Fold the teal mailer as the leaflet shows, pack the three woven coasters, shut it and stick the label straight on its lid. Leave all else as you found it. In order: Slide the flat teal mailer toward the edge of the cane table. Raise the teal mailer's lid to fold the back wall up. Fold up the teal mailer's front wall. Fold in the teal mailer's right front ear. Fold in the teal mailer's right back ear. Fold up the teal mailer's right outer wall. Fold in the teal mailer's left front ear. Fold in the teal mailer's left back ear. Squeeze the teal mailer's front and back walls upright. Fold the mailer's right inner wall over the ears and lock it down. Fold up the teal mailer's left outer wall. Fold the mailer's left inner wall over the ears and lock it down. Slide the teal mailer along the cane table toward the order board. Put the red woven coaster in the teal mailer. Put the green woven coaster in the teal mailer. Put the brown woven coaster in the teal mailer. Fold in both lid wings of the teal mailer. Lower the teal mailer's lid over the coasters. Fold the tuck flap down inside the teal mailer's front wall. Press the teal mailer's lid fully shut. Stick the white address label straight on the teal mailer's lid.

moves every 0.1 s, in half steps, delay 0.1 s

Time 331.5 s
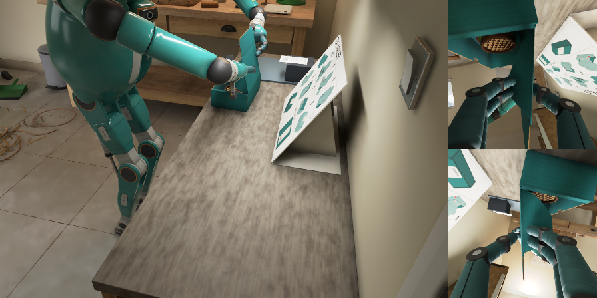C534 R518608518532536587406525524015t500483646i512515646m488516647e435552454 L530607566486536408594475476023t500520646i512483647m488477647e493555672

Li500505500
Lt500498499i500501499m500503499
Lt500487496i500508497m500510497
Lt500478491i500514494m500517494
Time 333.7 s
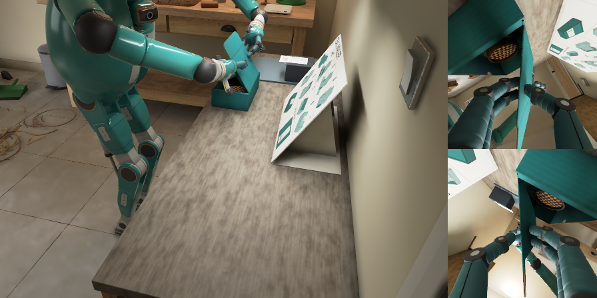C534 R514612530545532584420555522023t500480646i512519646m488522647e428560451 L525610568474539412572447456001t500509642i512491646m488491645e493558671

R486516504493500471500m500497499e473538495 L480516499503524470500
R486518504493502471500e471544496 L482518500503524470500t500484492i500523487
R486520504493502471500m500496499e470548497 L482518500505524469500
R490516502493502471500 L484516500506522472500
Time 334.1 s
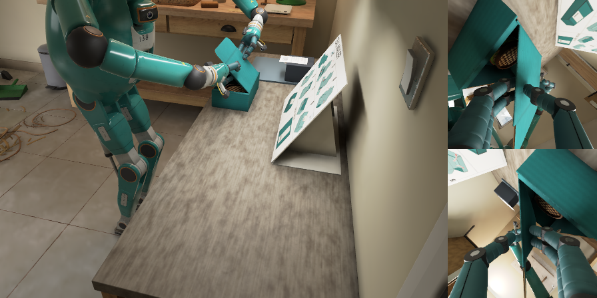C534 R510615531551526582433572518023t500480646i512519646m488521647e422568449 L522613569470547417551434445001t500509642i512491646m488491645e494558670

R496510500496500482500m500496499 L489512499505514482500
R497504496 L494508499502506492500t500485493i500525486
R497498485m500495499
R493498471
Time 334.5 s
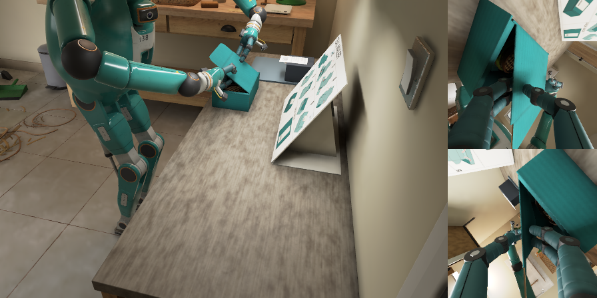C534 R508617531554522581443581515023t500480646i512519646m488521647e417574449 L520615569469553421537430439001t500508642i512490647m488491645e494556669

R489496462m500494499
R489498460
R489498460 Lt500486494i500525485
R490492463499500502500t500496500i500503500m500502500
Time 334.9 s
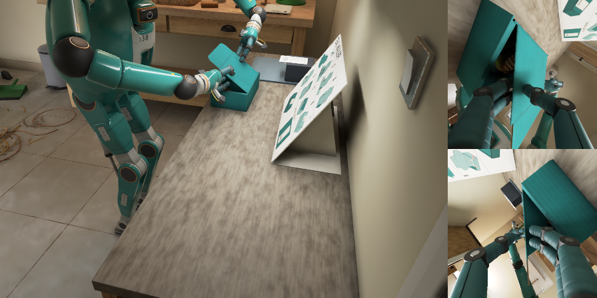C534 R506617524554522581443581516021t500480646i512519646m488518646e414572447 L520615569469553421536430439001t500508642i512490647m488491645e494556669

R489466465494504508500t500488500i500512500m500514500 L496506500499502493500
R487440468489506517500t500480500i500520500m500523500 L493508501497502485500
R490438485484506526500t500475500i500525500m500528500 L492510502497500485500
R491452504480508528500t500478500i500523500m500524500 L495510502498500487500
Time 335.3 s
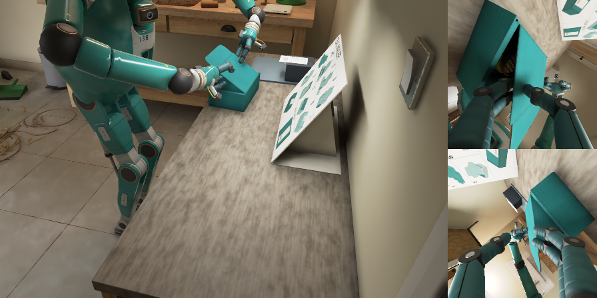C534 R504610516555529579439578514042t500469646i512529647m488528647e410561444 L519616569471554421532428439001t500508642i512491647m488491645e493556671

R495458513479510530500e515402506 L496508503497502489500
R497466519480510528500e524410515 L496506503497502489500
R499474527480510528500e537412524 L497508501498500490500i500526485
R503476533483510527500 L497506501498500490500
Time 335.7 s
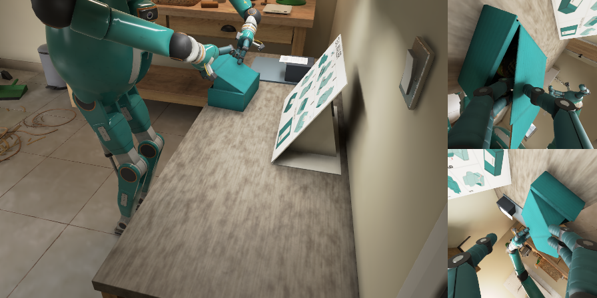C534 R503601517552550569425566509086t500448646i512551647m488551647e413540445 L518618570476554419526424441001t500509642i512491646m488490645e492557673

R504482539482510529500e554408543 L495510502497500489500
R506486544479510532500e565402560 L495508502498500487500
R509488548478512533500e572402577 L496508500498500487500t500487495i500526484
R515488553474514536500e578404596 L497504501498500490500
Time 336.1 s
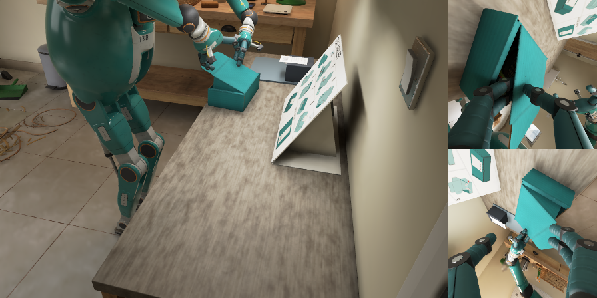C534 R503598525544568558414550507087t500448646i512552647m488552647e424521454 L517620570480554418520421443001t500509642i512491646m488490645e491558675

R517496561471516541500
R520498569468518547500 L500502500
R521498570468518547500
R521500570469516545500
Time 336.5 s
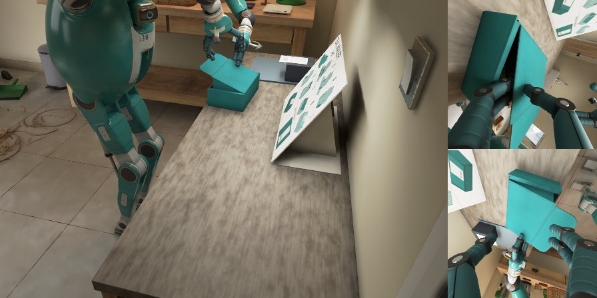C534 R507596536526589538404524510087t500448646i512552647m488552647e442503477 L517620570482554418517419444001t500509642i512491647m488490645e490559676

R520502569469516545500
R518504568470514543500 Li500527483m500511495
R518504564473514542500
R513504548480510533500
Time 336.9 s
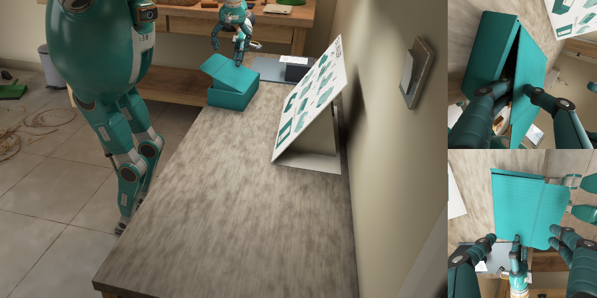C534 R511596550498599514402495520087t500448646i512552647m488552647e458504505 L517620570482554418517419444001t500509642i512491647m488490645e491559676

R506502526489506517500
R502500510494502506500
hold
hold
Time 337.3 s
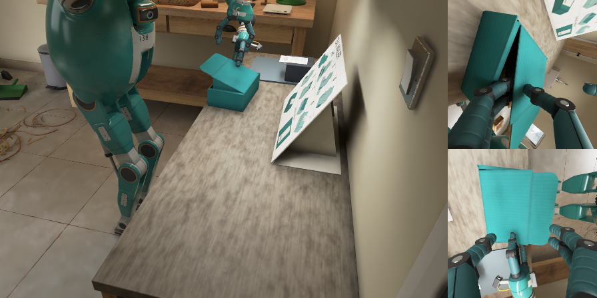C534 R513597557483598505405483526087t500448646i512552647m488552647e464511518 L517620570482554418517419444001t500509642i512491646m488490645e491559676

hold
Lt500488495i500528482
hold
R498504499
R491522500501504503500
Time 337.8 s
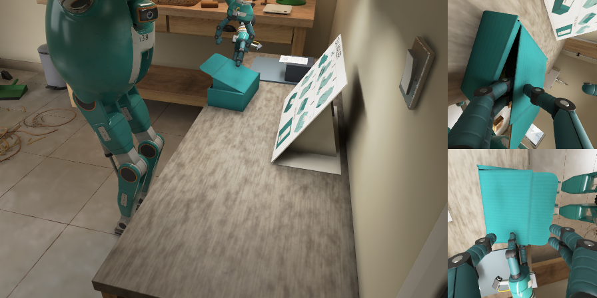C534 R512597557483598504405483526087t500448646i512552647m488552647e464511518 L517620570482554418517419444001t500509642i512491646m488490645e491559676

R484540500502506505500
R480550503502508505500
R482550504502508505500
R482550504502506505500
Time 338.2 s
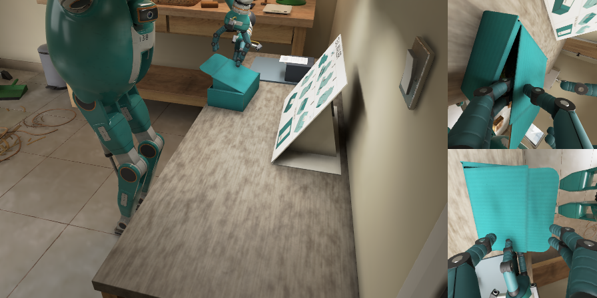C534 R509605558480598506407479530087t500448646i512552647m488552647e465514517 L517620570482554418517419444001t500509642i512491646m488490645e491559676

R485546503502506505500
R490530502 Lt500489496i500529481
R495514502501502498500
R494510503495500484500
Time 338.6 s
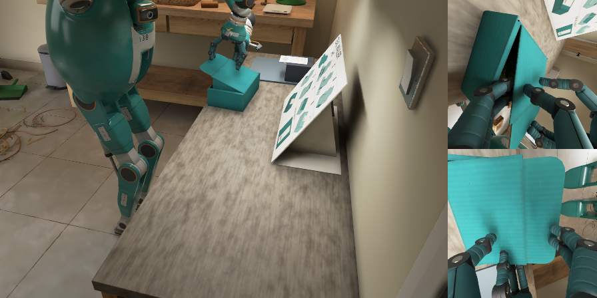C534 R506613558478597508409476533087t500448646i512552647m488552647e467519517 L517620570482554418517419444001t500509643i512491646m488490645e491559676

R489514503490500472500e481450526
R488516505487500468500i500499500
R492520502487500466500 L502500501501500498500t500491498i500524485m500509496
R496524500487500466500 Lt500494499i500519489m500506497
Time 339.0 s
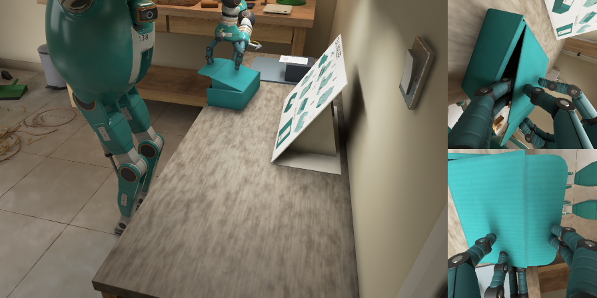C534 R505616559497600501406496534088t500448646i512553646m488552646e464510521 L517620570482554418517419443001t500509643i512492646m488490646e490559676

R501526498487500466500i500498500 Lt500493498i500520487m500509496
R507528495487500466500 Lt500491496i500523485m500512494
R515528492487500468500i500498500 Lt500488495i500525484m500514493
R523526492491500475500
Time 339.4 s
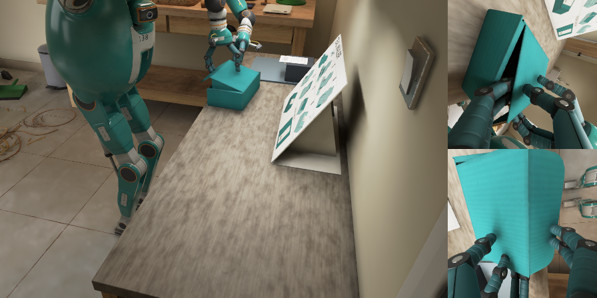C534 R506620558521598493408522533088t500448646i512552646m488552646e458503537 L517620570482554418517420443001t500508643i512491647m488489646e491558676

R526520489494500486500e495514543 Lt500489496
R523506492500500500500i500499501e518516475 L504494500501500507500
R519494494504500514500 L505488498503500515500
R519488494508500523500 L506486494507502517500i500527482m500514494e513482480
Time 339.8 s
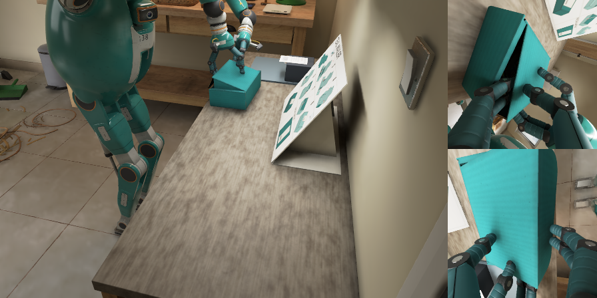C534 R511622557524597491409525533089t500447646i512553646m488554646e460505538 L518619570480554418522421442001t500508643i512491646m488489646e491558675

R519484494510500528500m500498501 L505484496507502517500t500491497i500525484m500512495e512480477
R522486493512500529500i500497501m500497501 L504486497507502517500t500489495i500527482m500514493
R523490494512500529500t500499499i500496501m500496501 L504486497506502519500
R526494494513500532500t500503500 L502488496507502520500
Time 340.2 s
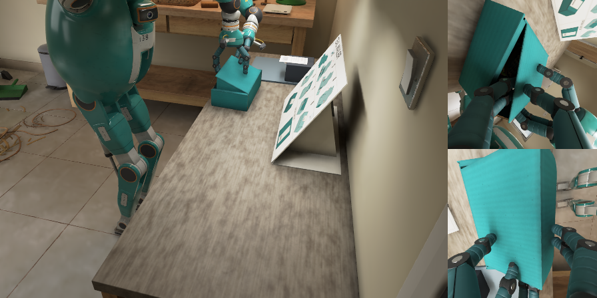C534 R513619556503600499406503534091t500448646i512555647m488557647e465514522 L519616569473555421531427439001t500509643i512492646m488490646e494555670

R525498491513500532500t500505500i500493500m500493500 L503488495507502517500m500512494
R521504491511500526500i500493500
R515510492507500517500 L496496495501502503500
R509510496503500511500
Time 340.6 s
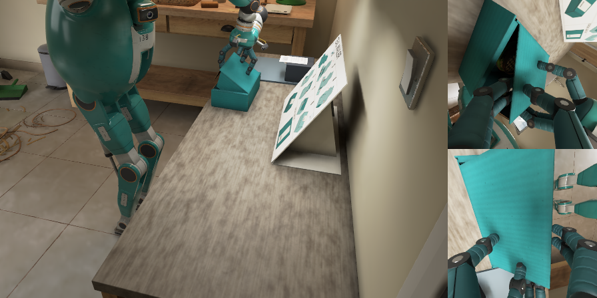C534 R517618555487599505407486533086t500453645i512555647m488556646e469523518 L520615569469555423537432437001t500509643i512491646m488490646e495554668

R504510497 L495496497
Rt500501501i500493501m500493501 L495496497500502500500
R501510498503502504500t500502501m500492501
Rt500503501i500491501m500491501 Lt500489497i500529481
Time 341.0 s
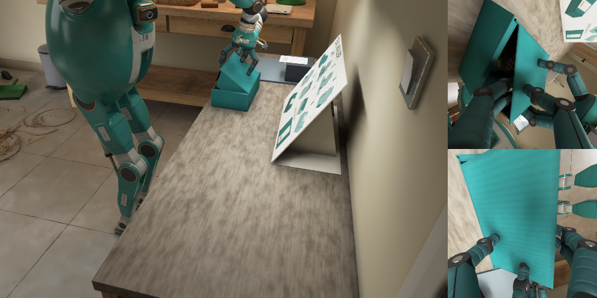C534 R517619554485599505407485533084t500454645i512554647m488556646e469526518 L520615569469555423537432437001t500509643i512491646m488490645e495554668

Rt500504501m500491501
Rt500504500i500491500m500490500
Rt500504500i500491500m500491500
Rt500502500i500493500m500493500
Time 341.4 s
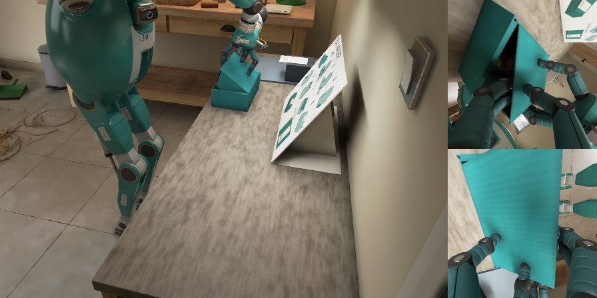C534 R518619554486599505407485533079t500456645i512551647m488552647e469526518 L520615569468555423537432437001t500509643i512491646m488490645e495554668

Rt500500501i500496500m500495500
Rt500498501i500498500m500497500
R498508499502498505500t500496501i500499500m500499500
R502510501502492505500t500495501i500500499
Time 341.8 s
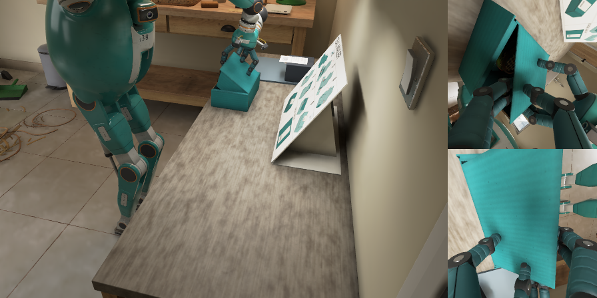C534 R518619554486599505407485533079t500456645i512551647m488552647e469526518 L520615569468555423537432437001t500509643i512490647m488490645e495554668

R505514503501488503500t500495501m500499500 L495500497499502497500
R501518503498492495500t500496500i500499500 L492504498498502490500
R496518503498496487500t500497500 L489508499495502484500
R493518501497498485500t500497500m500497500 L489510499494502481500
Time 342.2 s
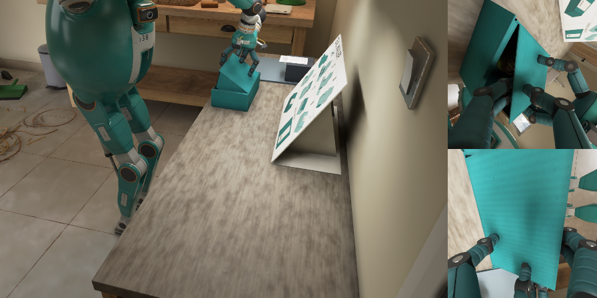C534 R518621555491600502404490528086t500452645i512555646m488555646e469525519 L519616569472555422533429438001t500509643i512490646m488490646e494555670

R495518502495500484500 L489510499495502479500
R496518500495500484500 L489510499495502479500
R490514502496500486500t500499501i500495501m500496501 L491508500496502482500
R475498505t500497501i500498501m500498501 L494504499
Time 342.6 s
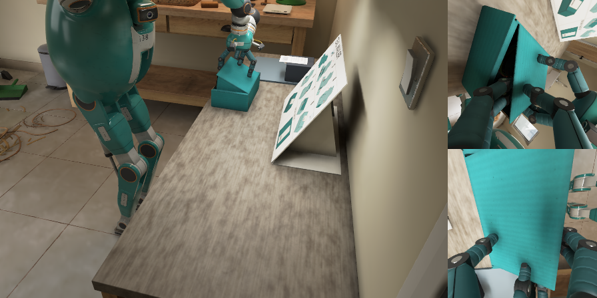C534 R517623555502600499404502528088t500451645i512555646m488555646e468520520 L518619570478556420525424440001t500509643i512490647m488490646e492556673

R461484509t500493501i500501501m500501501
R452476509502500505500t500494500i500504500m500504500 L498500499
R451474508t500494500
R451476508t500497500
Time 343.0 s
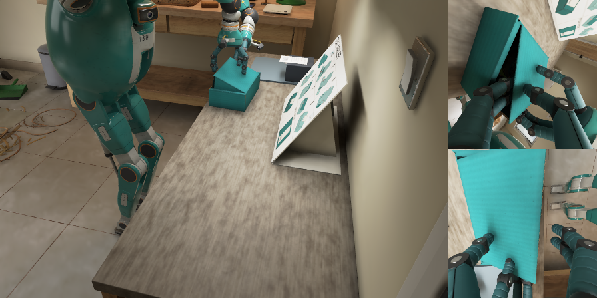C534 R507618557502600499404502528098t500442646i512557647m488557647e464510521 L518619569479555419522422441001t500509643i512491646m488490646e492556674

R451480508501500503500m500501500
R448486508500500504500
R454492509 Lt500493497i500520489m500507497
R474498506501500503500 Lt500498500i500505498m500502500
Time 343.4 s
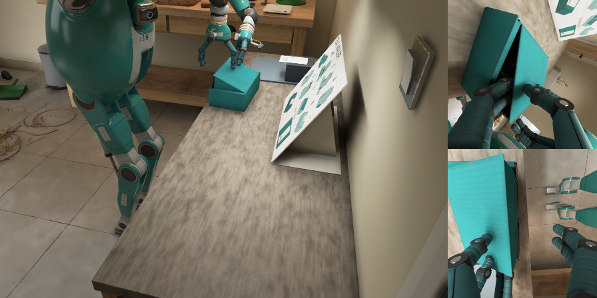C534 R497615559501600500404501528101t500440646i512558647m488558647e460503522 L518619570479555419522422441001t500509643i512491647m488490646e492556674

Lt500501500i500499500m500499500
R498502499t500502500 Lt500503500i500498499m500498499
Rt500503500 Lt500504500i500498499m500497499
Lt500507501i500494499m500495500
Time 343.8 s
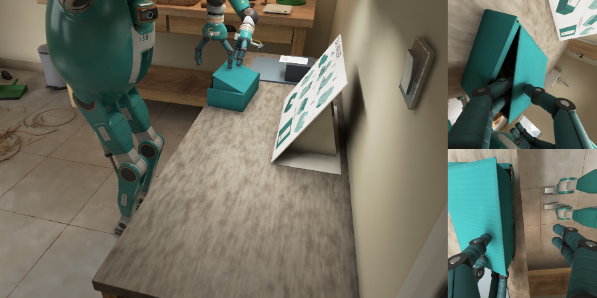C534 R496615559500600500404500528102t500439646i512558647m488558647e460503521 L517619570479556420522423441006t500510643i512487647m488487646e492556674

Rt500503500 Lt500508501i500493499m500494500
Lt500506501i500494499m500495500
Lt500504501m500497500
Rt500502500 Lt500502501i500497500m500498500
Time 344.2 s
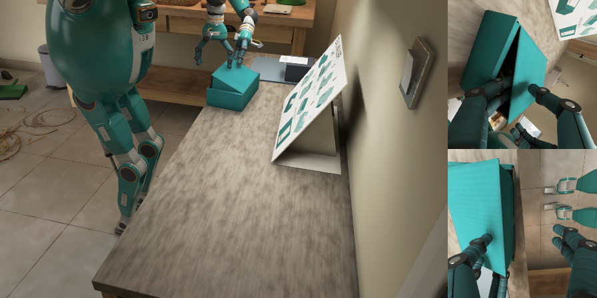C534 R496615559500600500404500528100t500441645i512558647m488558647e460503521 L518619569479556420522423440021t500518644i512481646m488479647e492556674

hold
Lm500501500
Li500498501m500502500
hold
Lm500502500
L503500504i500498501m500502500
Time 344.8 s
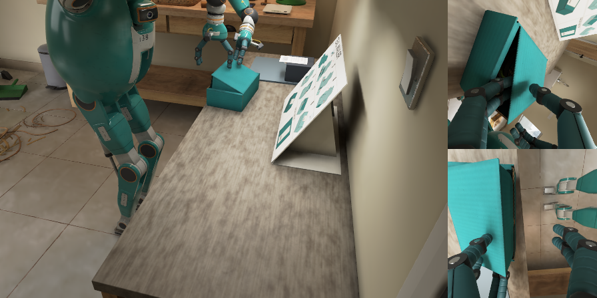C534 R496615559500600500404500528100t500441645i512558647m488558647e460503521 L518619569479556420522423440023t500520645i512481646m488479647e492556674

L507496513
L514494525i500499500
L518494539m500503499
Rt500501501 L519496549i500501499
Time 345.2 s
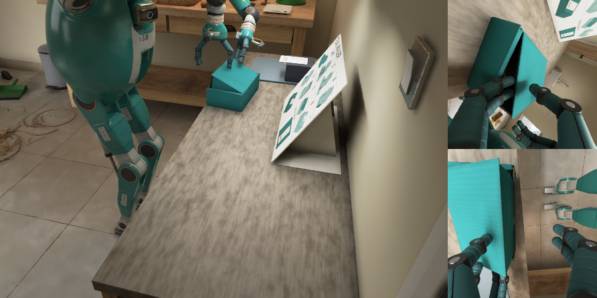C534 R496615559500600500404500528100t500441645i512558647m488558647e460503521 L520618575479556420522423440023t500520645i512480647m488480647e491555676

L521498554
R499502502500502500500 L520500556i500501500
R492502507500510500500 L521500554m500499500e490494519
R488504510499516502500 L521496554501496503500t500504500i500497500m500496500
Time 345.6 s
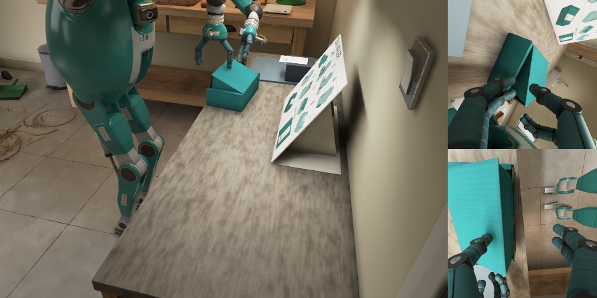C534 R496615559500600500404500529101t500441646i512558647m488558647e460503522 L524618585479556420522423441022t500520645i512480646m488482646e488556681

R487510507 L516486554504486514500
R491518504t500502500 L512480550507472524500i500497500
R492522502 L511482538509460534500m500498500
R492522502 L512486529508452540500
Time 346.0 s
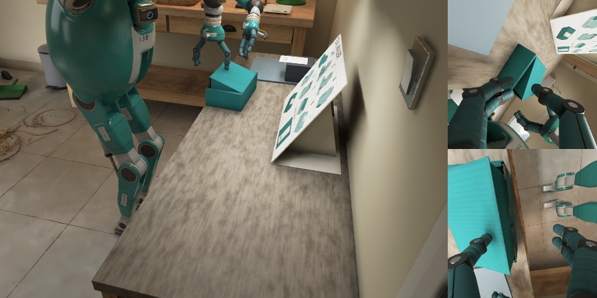C534 R493617561500600500406500535101t500440646i512558647m488558647e460503524 L528615596484557419540429442029t500524645i512478646m488478646e485552686

R492522502 L512488524507448542500
R494524503 L515488524506446544500
R495522502t500503500 L515488522503448545500
R497522501 L516490520500448543500
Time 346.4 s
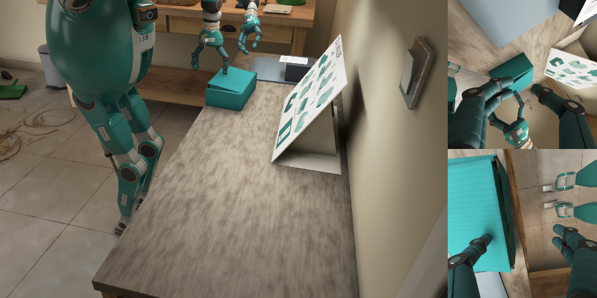C534 R492622561500600500406500535101t500440645i512558647m488558647e461505526 L531612601497557418578450463029t500524645i512478646m488477646e481546691

R497522501 L519490519498446542500
R497520501 L519490519497446544500e490472506
Rt500502501 L520490518494448545500
R502492496t500507501i500495500m500494500 L521492516493448544500
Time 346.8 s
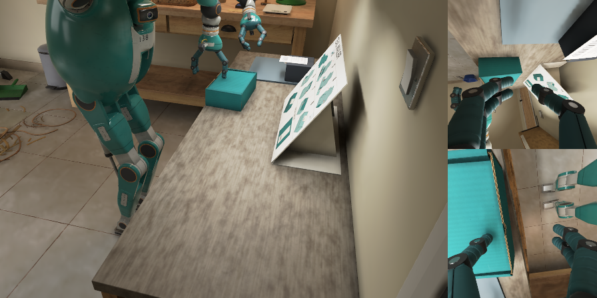C534 R492626561500600500406501535100t500441645i512558647m488558647e462507528 L536609606512557419599484503029t500524645i512478646m488477646e477539694

R506454489t500512500i500488500m500488500 L522496514491448543500
R511424479502494501500i500488500m500488500 L525492513487448541500
R519434460501474498500t500506500i500488500m500488500 L524492511485448542500
R524462447501454498500t500504500i500488500m500488500 L523496508485450542500
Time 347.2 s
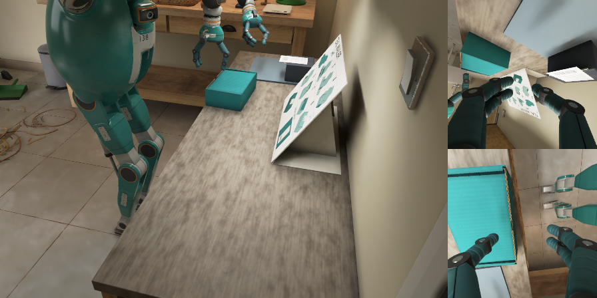C534 R494614557500600500404500527076t500453645i512546647m488546647e459501520 L541608609525556421590516540029t500524645i512478646m488477646e476537694

R529476441500442500500t500504500i500488500m500488500 L526498507483448541500
R529480441500440500500t500506500i500488500m500488500e496512432 L525500504479448539500
R528482440500438500500t500508500i500488500m500488500e494514435 L523502503477448540500
R528482440501438498500t500511500i500488500m500488500e493516437 L523502503475450539500
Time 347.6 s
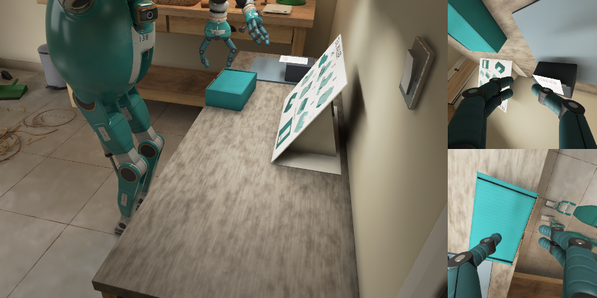C534 R499610545500600500401500490059t500458646i512533647m488533647e458503508 L546608610537554424564544563029t500524645i512478646m488477646e476536694

R528484440501440498500t500512500i500495500m500495500e491518441 L524504502473452538500
R528482440500440500500t500512500i500495500m500495500e491520445 L524506497471452537500
R529480441500438500500t500501500m500498500e488518450 L524504493469450536500
R528484440500438500500t500507498i500491498m500491498e489520453 L522512493468452535500
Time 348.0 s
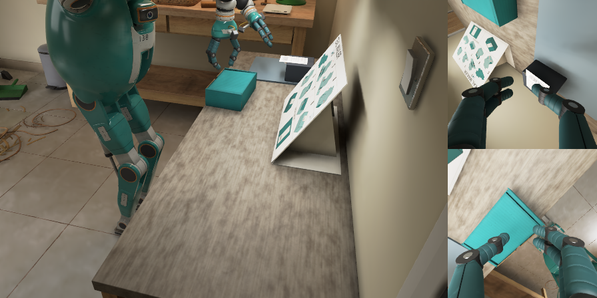C534 R504606533500600500415500447036t500471646i512524647m488524647e456506495 L552608609548551429523571567029t500524645i512478646m488477646e476538694

R527482442501438498500t500505500i500499500m500499500e487516457 L522510489466454534500
R526484443501438498500t500510498i500494499m500495499 L520514488464454533500
R525484445501442498500t500502501i500503501m500503501 L519512485464456529500
R523484453501452498500 L517512489470462522500
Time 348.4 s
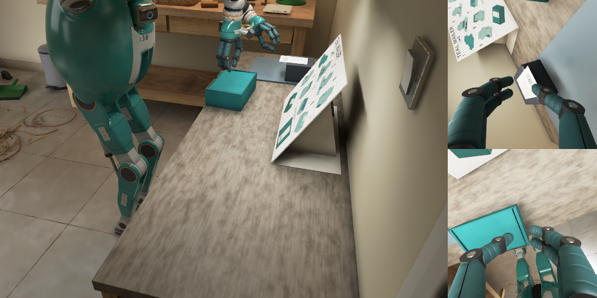C534 R510603520500600500447500415025t500478644i512519646m488520646e453511485 L556611607559548435482586547029t500524645i512478646m488477646e476550696

R514492469500470500500 L513506493479476514500
R505496487500486500500t500499500i500502500 L506502497490490506500
R502498496500494500500
L500500500
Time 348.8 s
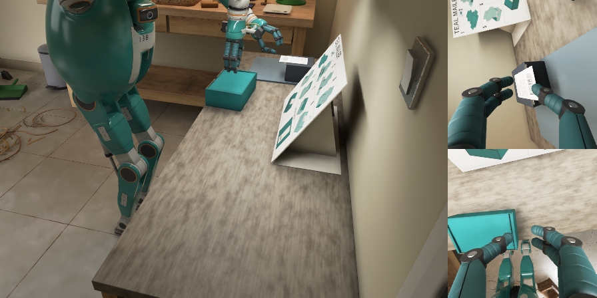C534 R512601514500600501464501407029t500476646i512523647m488523647e452513481 L558612606564546438467589532029t500524645i512478646m488477646e475561696

L500500500500500500500
hold
L499504497497500496500
L498518495487502486500
L497534496478502477500
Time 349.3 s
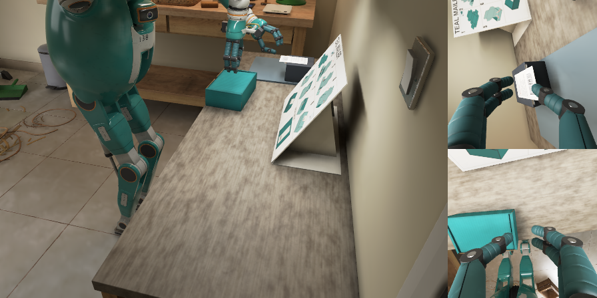C534 R512601514500600500465500406030t500476645i512523647m488523647e452513481 L558612606564545438468590531029t500524645i512477646m488477646e475562696

L497540501475500475500
L502538501474500472500
L513532498474500472500
L522528496478498477500
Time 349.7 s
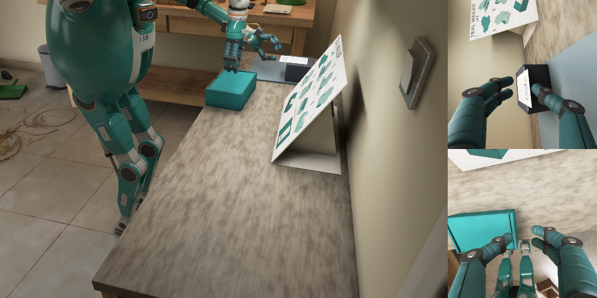C534 R512601514500600500465500406030t500476645i512523647m488523647e452513481 L559619605569522431484598515029t500524645i512477646m488477646e464590694

L532514492489498487500
L532506490
L522498493
L505502498500500500500
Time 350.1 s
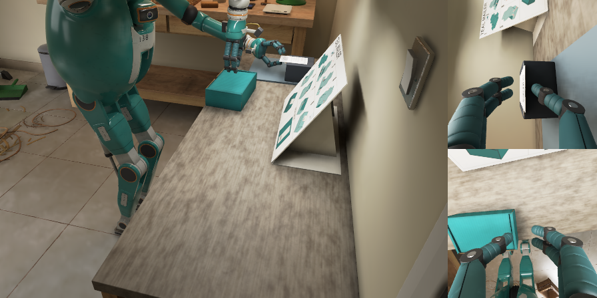C534 R512601514500600500465500406030t500476645i512523647m488523647e452513481 L565622604571507430495600505029t500524645i512477646m488477646e462602686

L500500500
Lt500496500i500505500m500504500
hold
Lt500496500m500504500
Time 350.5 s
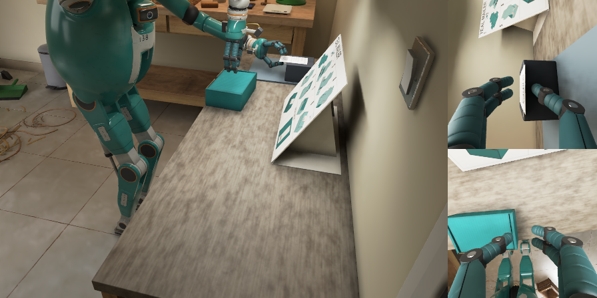C534 R512601514500600500465500406030t500476645i512523647m488523647e452513481 L565623603571507430495600505028t500523645i512478646m488478646e462602685

Lt500496500i500505500m500504500
Lt500496500i500505500m500504500
Lt500496500i500505500m500504500
Lt500496500i500505500m500504500
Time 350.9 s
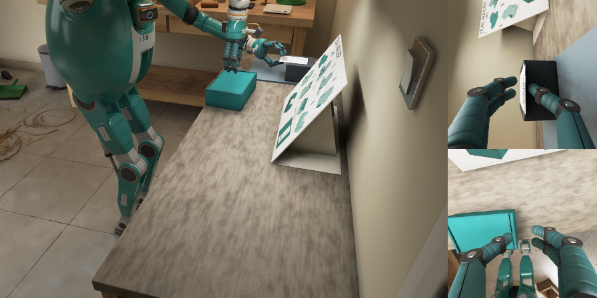C534 R512601514500600500465500406030t500476645i512523647m488523647e452513481 L565622603571507430495600505017t500518645i512484647m488483646e462602685

Lt500496500i500505500m500504500
Lt500496500i500505500m500504500
Lt500496500i500505500m500505500
Lt500496500i500505500m500505500
